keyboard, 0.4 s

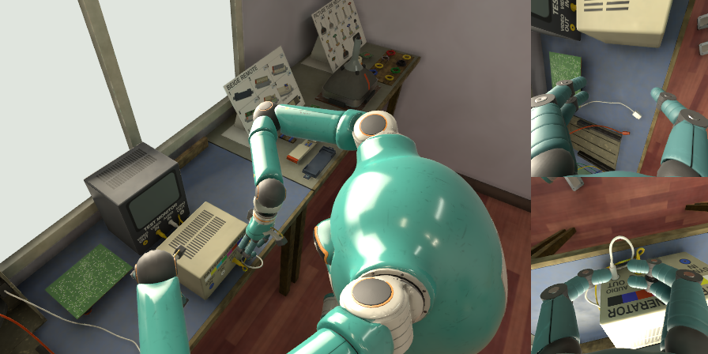R -34 887 596, -19 98 -2, -64 -14 -76, 19, tips 0 -19 130, 12 18 131, -12 18 130. L -247 798 430, -22 91 34, 82 36 -45, 90, tips 0 54 145, 12 -53 146, -12 -53 147. Base. Camera 967, 0 71 71, 100 0 0

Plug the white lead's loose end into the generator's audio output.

R> d11 r46 s30 k3 j6 z25 thumb 0 -14 1 index 0 11 0 middle 0 12 0
